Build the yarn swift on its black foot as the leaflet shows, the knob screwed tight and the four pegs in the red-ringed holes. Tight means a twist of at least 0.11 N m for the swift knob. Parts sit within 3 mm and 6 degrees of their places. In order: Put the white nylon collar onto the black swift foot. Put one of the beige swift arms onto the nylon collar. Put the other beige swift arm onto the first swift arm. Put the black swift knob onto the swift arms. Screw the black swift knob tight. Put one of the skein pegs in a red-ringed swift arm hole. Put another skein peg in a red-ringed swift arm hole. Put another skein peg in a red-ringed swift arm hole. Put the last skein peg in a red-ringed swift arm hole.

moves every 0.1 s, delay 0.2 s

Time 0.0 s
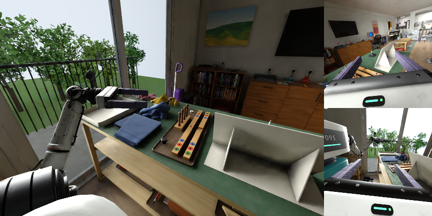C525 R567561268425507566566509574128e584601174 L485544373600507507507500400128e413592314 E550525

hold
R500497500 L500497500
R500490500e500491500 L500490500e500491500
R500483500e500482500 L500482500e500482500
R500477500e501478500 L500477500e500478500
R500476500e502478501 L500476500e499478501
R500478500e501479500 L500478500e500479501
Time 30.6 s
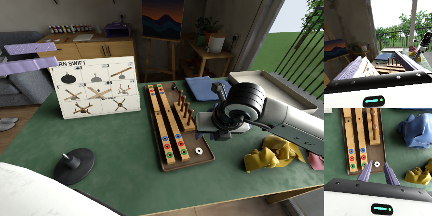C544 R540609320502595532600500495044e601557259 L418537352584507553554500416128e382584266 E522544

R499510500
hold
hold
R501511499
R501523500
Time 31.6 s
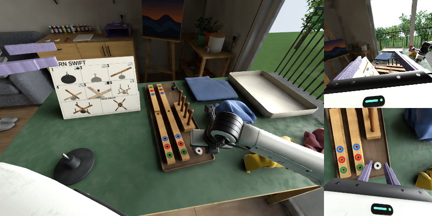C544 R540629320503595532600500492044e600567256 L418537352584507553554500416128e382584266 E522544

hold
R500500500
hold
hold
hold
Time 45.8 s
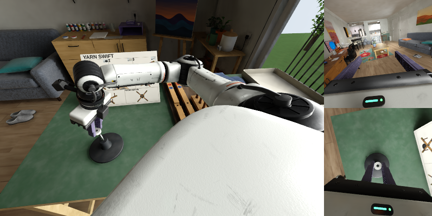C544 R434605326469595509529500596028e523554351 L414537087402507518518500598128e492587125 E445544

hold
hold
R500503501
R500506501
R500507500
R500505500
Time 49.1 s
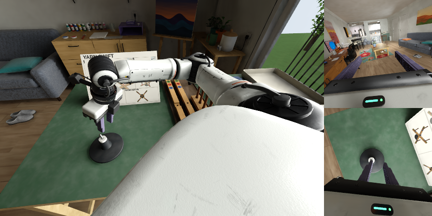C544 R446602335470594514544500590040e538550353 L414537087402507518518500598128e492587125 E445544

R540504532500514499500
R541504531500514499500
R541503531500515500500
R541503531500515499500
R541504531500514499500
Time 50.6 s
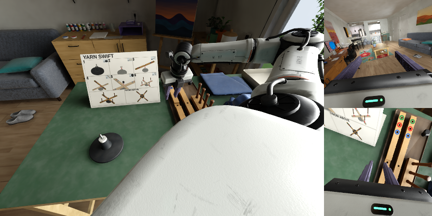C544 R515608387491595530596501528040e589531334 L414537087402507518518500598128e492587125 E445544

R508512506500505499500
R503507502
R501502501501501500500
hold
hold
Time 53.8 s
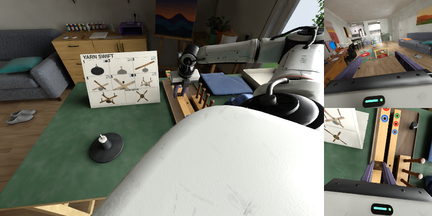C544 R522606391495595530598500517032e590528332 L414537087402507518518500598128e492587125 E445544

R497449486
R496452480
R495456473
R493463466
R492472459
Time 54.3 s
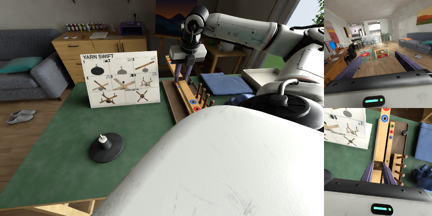C544 R521578382495595531599500517032e592529331 L414537087402507518518500598128e492587125 E445544

R487481455
R480488455
R475493460499496500500
R472496468499490500500
R470498474499485500500
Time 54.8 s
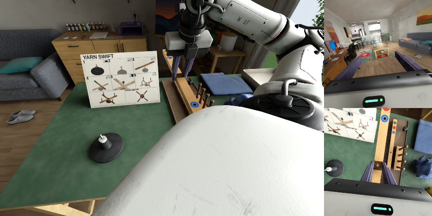C544 R514566359495595531598500518032e585532338 L414537087402507518518500598128e492587125 E445544

R468500477499483500500
R466501480499482500500
R465501482500482500500
R465502483500482501500e468506513
R465503485500482501500e473501510
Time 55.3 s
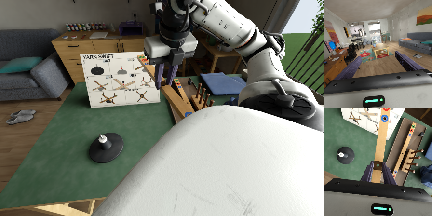C544 R496566346486595527589499546032e566538348 L414537087402507518518500598128e492587125 E445544

R465502487500482501500e475497508
R465502488500482500500e474496507
R464504488500482500500e473499506
R464505489500482501500
R465506490500483501500
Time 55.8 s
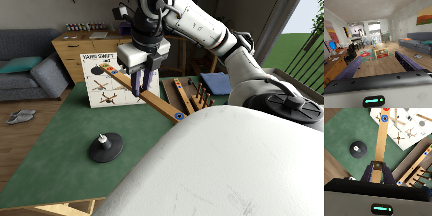C544 R476567339478595521567499575032e550537353 L414537087402507518518500598128e492587125 E445544

R466507490500483501500
R466509489500482501500
R467512489500482500500
R468514490500482500500
R469517490500483501500
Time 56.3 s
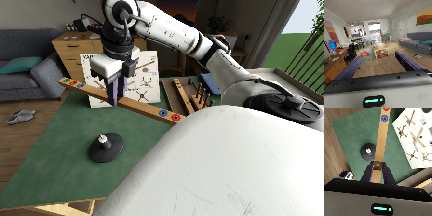C544 R457572333471595511537500593032e536541354 L414537087402507518518500598128e492587125 E445544

R472520491500483501500
R476524492500482501500
R479527493500482501500
R483530494500483500500
R487532495500483500500
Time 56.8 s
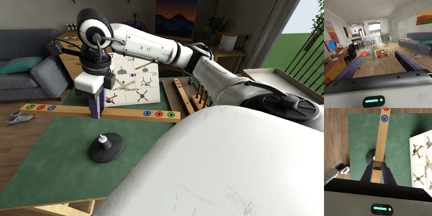C544 R441584328469595500502500600032e527548352 L414537087402507518518500598128e492587125 E445544

R491532496500483501500
R495529498501485501500
R498523498501489500500
R500514499500493500500
hold
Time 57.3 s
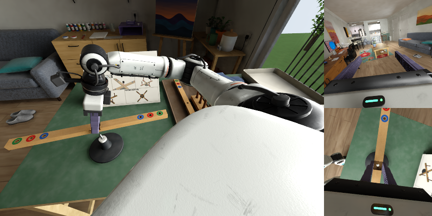C544 R435601326470595491470500595032e526555351 L414537087402507518518500598128e492587125 E445544

R500500500
hold
hold
R500505500
R500510500
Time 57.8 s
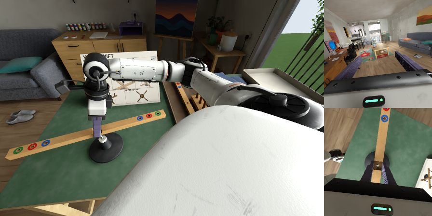C544 R435604325471595490466500594032e526556351 L414537087402507518518500598128e492587125 E445544

R500511501
R500509501
R501505500
hold
hold
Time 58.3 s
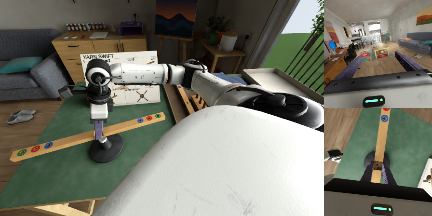C544 R435609326471595489466500594032e527558350 L414537087402507518518500598128e492587125 E445544

hold
R500505500
R500512500
R500514500
R500512500500500500512
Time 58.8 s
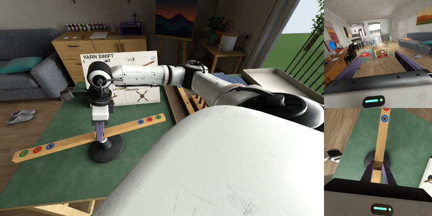C544 R435612326471595490466500594032e527559350 L414537087402507518518500598128e492587125 E445544

R500506500
hold
R500501500
hold
hold
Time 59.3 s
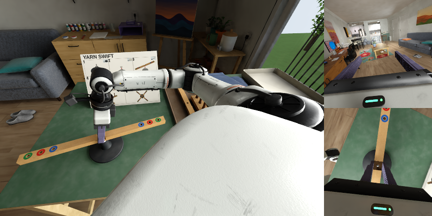C544 R435615326471595490466500594044e528560350 L414537087402507518518500598128e492587125 E445544

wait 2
R500490500
R500480500
R502474501500502500500
R507474504500505500500
R519480512500511500500
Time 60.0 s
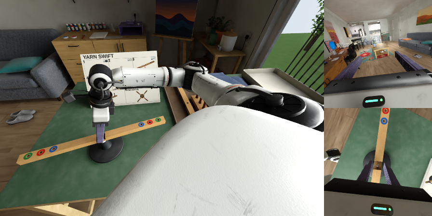C544 R435609326470595490466500594044e527557351 L414537087402507518518500598128e492587125 E445544

R530488519500516499500
R536495522500517499500
R537500522499518500500
R537502523499518500500
R538503523500518499500
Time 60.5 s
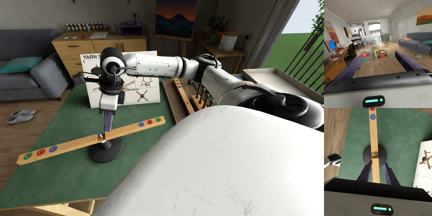C544 R449602334469595498492500600044e545552352 L414537087402507518518500598128e492587125 E445544

R538503523500518499500
R538503523500517500500
R538503523500517500500
R538503523500518499500
R538503523500518499500
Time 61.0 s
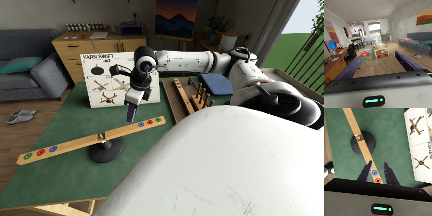C544 R471603347470595508526500597044e568544347 L414537087402507518518500598128e492587125 E445544

R538503523500518500500
R538503522500518500500
R538502522500517500500
R539503522500517499500e523482481
R539503523500518499500e519486482
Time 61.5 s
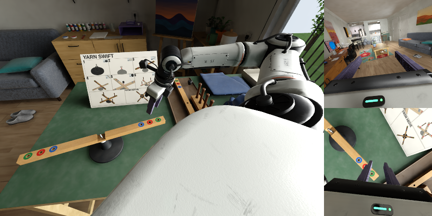C544 R492605360474595518558500582044e585531337 L414537087402507518518500598128e492587125 E445544

R539502523500518500500e518486481
R539502522500518500500
R539503522500518500500
R539504522500518499500
R539503522500518499500
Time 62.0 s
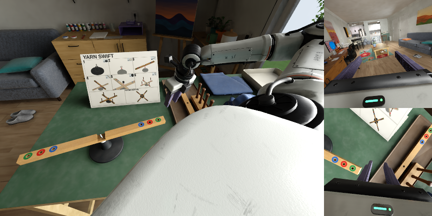C544 R514606372482595525582500557044e595523327 L414537087402507518518500598128e492587125 E445544

R538504522500517500500
R536506520500516500500
R532509518500515499500
R521512512500512499500
R510512505501508500500
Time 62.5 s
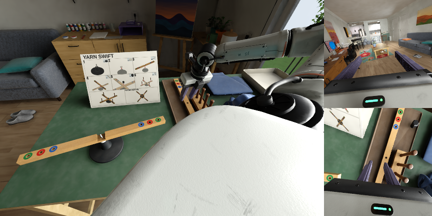C544 R535609383491595529596501527044e598518322 L414537087402507518518500598128e492587125 E445544

R503507501501504500500
R500502500
hold
hold
R500511500
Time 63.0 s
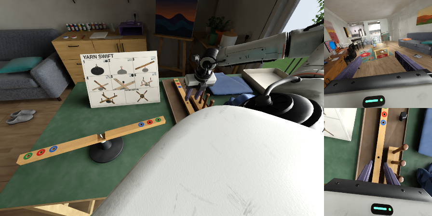C544 R539613386495595531599500517044e597519322 L414537087402507518518500598128e492587125 E445544

R500524500
R500531500
R501533499500500499500
R501527499
R500518500
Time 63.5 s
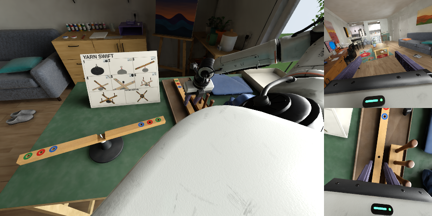C544 R540625386495595530599500517044e594522327 L414537087402507518518500598128e492587125 E445544

R500508500
hold
hold
hold
R500500500500500500460
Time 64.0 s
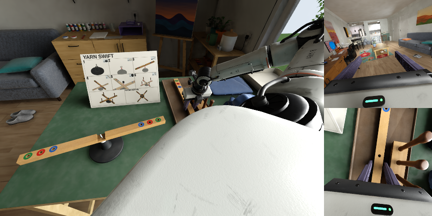C544 R540630385495595530599499517044e593523329 L414537087402507518518500598128e492587125 E445544

R500500500500500500460
R500500500500500500460
R500500500500500500467
Re502504499
hold
Re503508498
Re507511495
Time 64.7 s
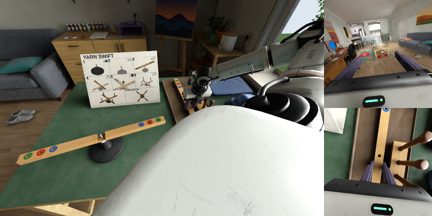C544 R540631385495595531599499517032e593524329 L414537087402507518518500598128e492587125 E445544

hold
Re503508498
R500496501
R500487500e505503494
R500476500e507500491
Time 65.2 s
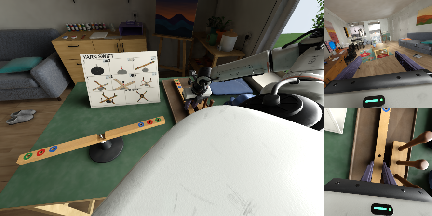C544 R540630385495595530599499517032e596529327 L414537087402507518518500598128e492587125 E445544

R499465500e511497487
R500457501500499500500
R500452501500498500500
R500449500
R499447500501499501500
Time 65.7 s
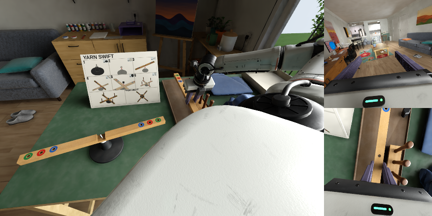C544 R540613385495595529598499518032e600528321 L414537087402507518518500598128e492588125 E445544

R499448501e503500495
R500448501501499500500e501503499
R500448500e498503503
R499448500501499500500e495501507
R495450498e492503512
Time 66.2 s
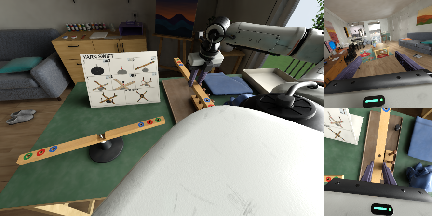C544 R539584385494595530598500521032e602527319 L414537087402507518518500598128e492587125 E445544

R486454492501499500500
R475464485
R465480477500498500500
R459493473500498500500
R457499471
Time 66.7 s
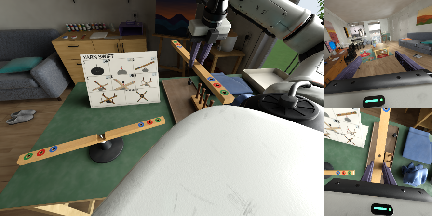C544 R531560380494595530598499522032e594529329 L414537087402507518518500598128e492588125 E445544

R461500474500498500500
R473500482
R483500489
R487500492
R487500492
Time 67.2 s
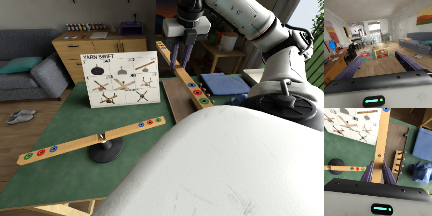C544 R512560367494595530597499524032e581533341 L414537087402507518518500598128e492587125 E445544

R486500491500499501500
R487500491e490498506 Le500500499
R479499485e482493508
R465498476501499500500e468488514
R457499471501498500500e461485515
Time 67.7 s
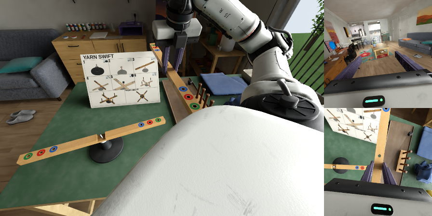C544 R505560363493595529597500525032e573533345 L414537087402507518518500598128e492587125 E445544

R457500470e458486513
R458499471500498501500e456482509
R457500470e457477505
R456500470500498501500e458471500
R456499470e459468496
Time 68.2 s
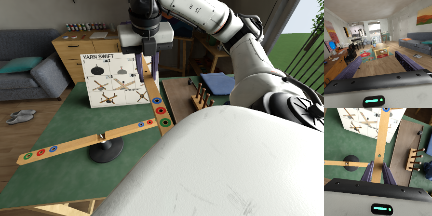C544 R482560347493595530596499527032e549523352 L414537087402507518518500598128e492587125 E445544

R457499471500498501500e460467491
R457500471500498501500e458472488
R457500471500498501500e455479486
R457500471
R460508472500498501500
